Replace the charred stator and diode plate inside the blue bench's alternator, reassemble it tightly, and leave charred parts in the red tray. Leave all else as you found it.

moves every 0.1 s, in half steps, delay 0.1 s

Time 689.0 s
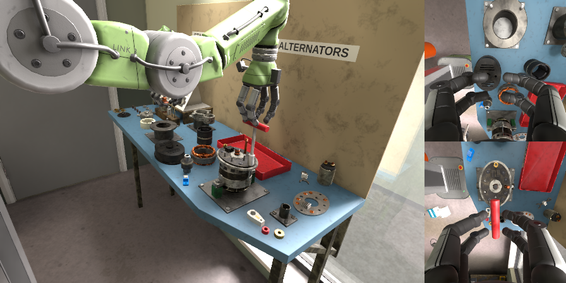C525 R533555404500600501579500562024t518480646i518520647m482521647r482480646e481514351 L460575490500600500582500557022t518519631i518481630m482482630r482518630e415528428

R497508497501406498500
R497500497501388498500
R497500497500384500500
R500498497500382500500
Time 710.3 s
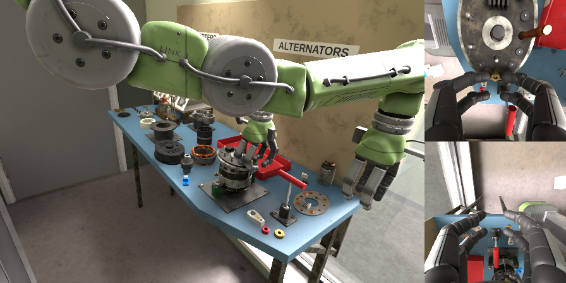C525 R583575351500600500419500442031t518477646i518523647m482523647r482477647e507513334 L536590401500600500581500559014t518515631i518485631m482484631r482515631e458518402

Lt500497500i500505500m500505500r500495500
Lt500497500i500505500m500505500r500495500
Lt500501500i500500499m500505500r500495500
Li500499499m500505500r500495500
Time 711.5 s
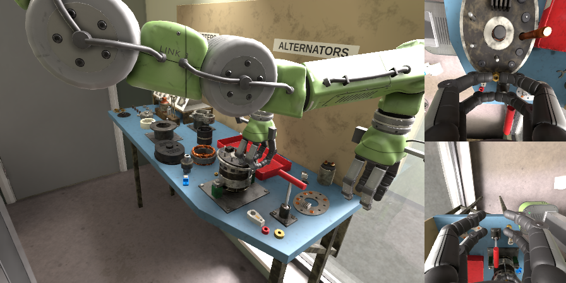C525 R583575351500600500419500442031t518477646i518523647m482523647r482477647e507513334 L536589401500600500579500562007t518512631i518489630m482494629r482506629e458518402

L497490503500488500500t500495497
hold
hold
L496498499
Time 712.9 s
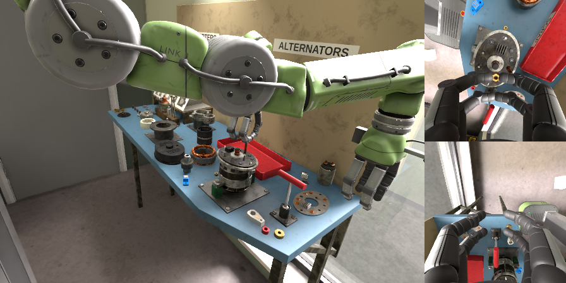C525 R582575351500600500419500442031t518477646i518523647m482523647r482477647e507513334 L527575416501600500556500583007t518512631i518489630m482494629r482506629e449522408

L438516599502454501500
L438522599500454503500
L439522598499454502500
L436522598500454500500
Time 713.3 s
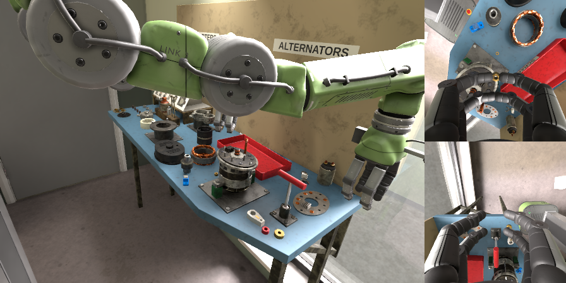C525 R583575351500600500419500442031t518477646i518523647m482523647r482477647e507513334 L514577437501600500526500597007t518512631i518489630m482494629r482506629e440528416

L438522599502456501500
L436524598502456501500
L439522598502456501500
L439522598500454500500
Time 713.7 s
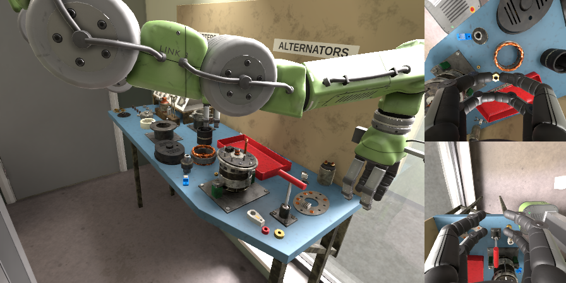C525 R583575351500600500419500442031t518477646i518523647m482523647r482477647e507513334 L502582458500600500494500600007t518512631i518489630m482494629r482506629e433531422

L440522596502454501500
L440526593503456500500
L444540586503460500500
L453558575500466500500
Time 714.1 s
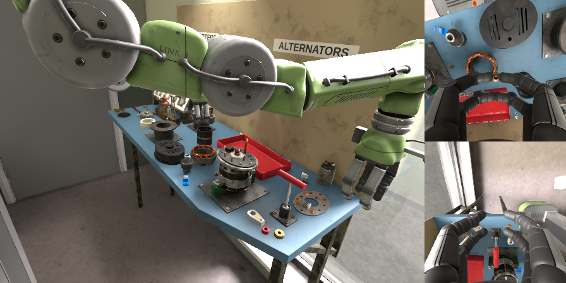C525 R583575351500600500419500442031t518477646i518523647m482523647r482477647e507513334 L490588478500600500462500592007t518512631i518489630m482494629r482506629e429532429

L464582556500474500500
R498498499 L476600538503482500500
L487606518
L496600505501498498500
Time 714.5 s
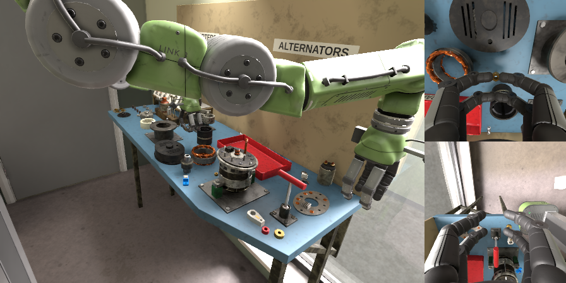C525 R582575351500600500419500442031t518477646i518523647m482523647r482477647e507513334 L482604491500600499444500583007t518512631i518489630m482494629r482506629e428532436

L500580497501500498500
L500556494
L500536497
L500524497
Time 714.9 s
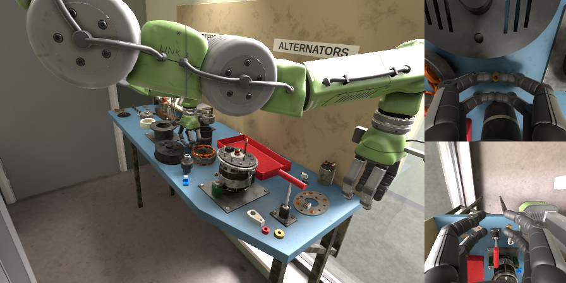C525 R583575351500600500419500442031t518477646i518523647m482523647r482477647e507513334 L481621491500600500443500582007t518512631i518489630m482494629r482506629e431530439

L498512499
hold
hold
hold
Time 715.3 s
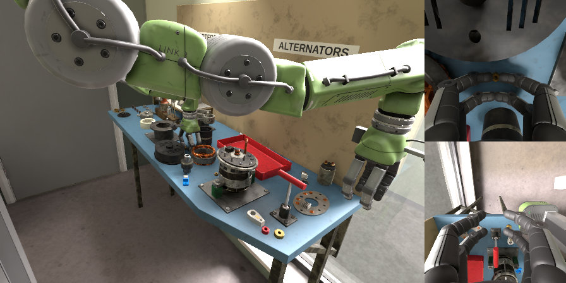C525 R582575351500600500419500442031t518477646i518523647m482523647r482477647e507513334 L482624492500600500443500582007t518512630i518489630m482494629r482506629e433529441

Lt500496499i500507497m500505498r500496498
Lt500499499i500503499m500502499r500498499
Lt500501500i500499500m500499500r500501500
Lt500502500
Li500498501m500498500r500502500
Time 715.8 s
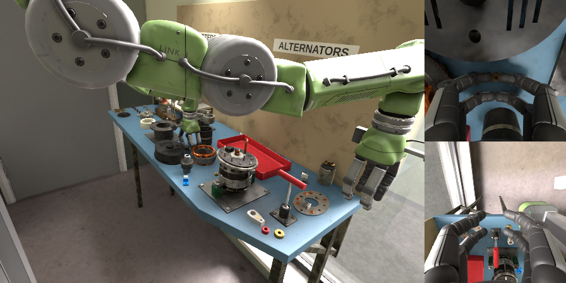C525 R583575351500600500419500442031t518477646i518523647m482523647r482477647e507513334 L482624492500600500443500582008t518513630i518489630m482493630r482506629e433529441

Lt500503501i500497501m500497500r500503500
Lt500506501i500493501m500492500r500508500
Lt500509501i500490501m500487501r500511501
Lt500509501i500490501m500490501
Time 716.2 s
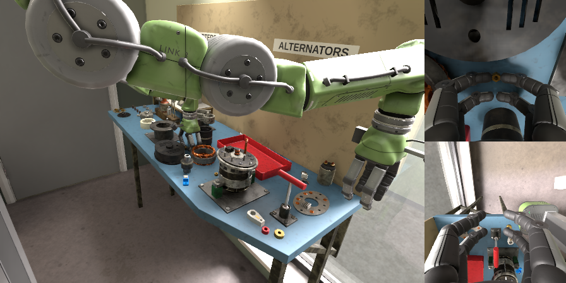C525 R583575351500600500419500442031t518477646i518523647m482523647r482477647e507513334 L482624492500600500443500582014t518516629i518486629m482489629r482511629e433529441

Lt500508503i500491502
Lt500505502m500496501r500505501
Li500495502
R496498502 L495500496t500503502i500497502m500498501r500503501
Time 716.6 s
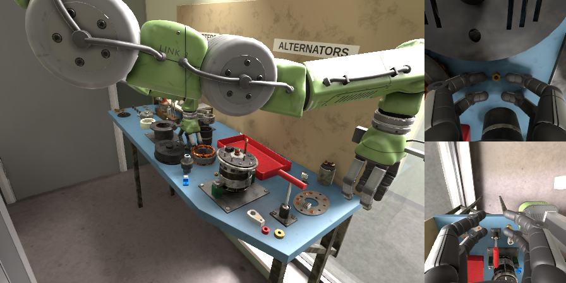C525 R583575351500600500419500442031t518477646i518523647m482523647r482477647e507513334 L482624492500600500443500582028t518523630i518478630m482481630r482519630e433529441

R486498514 L495488496t500498502i500498502m500499501r500501501
R473496529 L497472497t500496500i500501500m500501500r500499500
R451496553 L498446499t500493498i500506498m500505498r500495498
R434496570 L497422497t500493497i500509496m500508496r500492496
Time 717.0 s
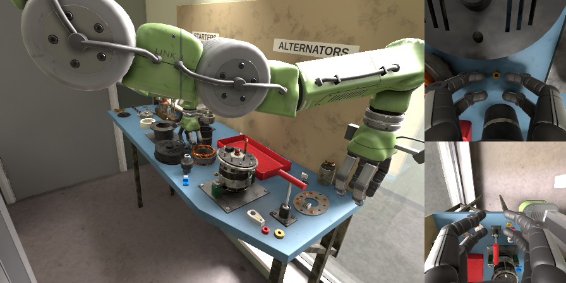C525 R579574355500600500419500442031t518477646i518523647m482523647r482477647e505514335 L482621492500600500443500582028t518521631i518477631m482480631r482520630e431530439

R422496583 L497402495t500501500i500501500m500500501r500500501
R420494589 L497392495t500500501i500501500m500501500r500499500
R418494591 L499388492t500502501i500498502m500496502r500504502
R421496591 L500388487t500500501m500498501
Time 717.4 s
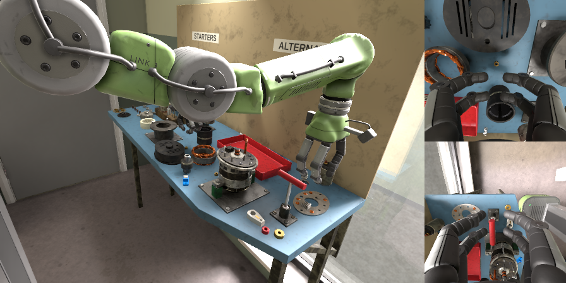C525 R564574373501600500419501442031t518477646i518523647m482523647r482477647e494518340 L481600491501600501443500582021t518519630i518481630m482483630r482517630e427533435

R421496591 L500392484
R420496589 L502402486r500501501
R418496588 L499424489
R420494589502502501500 L499448492
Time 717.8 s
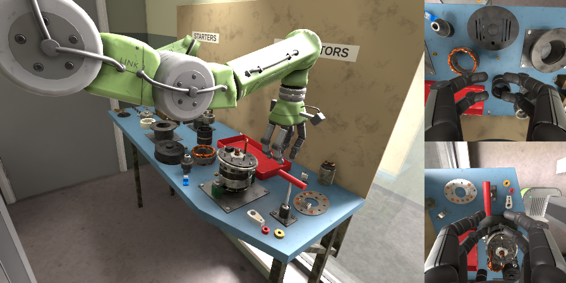C525 R547573392501600499419500442031t518477646i518523647m482523647r482477647e486520345 L481580488501600501443500582022t518519631i518481631m482482631r482519630e427531433

R420496589 L498474496
R421496591
R420496589
R422498586
